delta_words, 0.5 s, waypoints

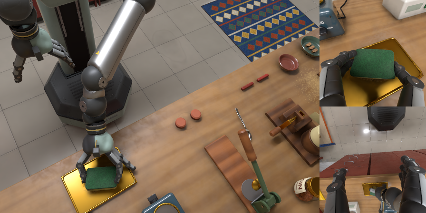R -263 637 441, 0 100 0, 85 0 53, 126, tips 0 -75 145, 23 74 147, 0 74 147, -23 74 147. L -85 822 175, 13 65 -75, -99 7 -11, 85, tips 0 54 145, 23 -46 147, 0 -49 147, -23 -98 133. Camera 849, 10 88 46, 99 -12 0

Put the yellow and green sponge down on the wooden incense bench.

L left 12 near 2 close 15t500497500i500501500m500503500r500498498
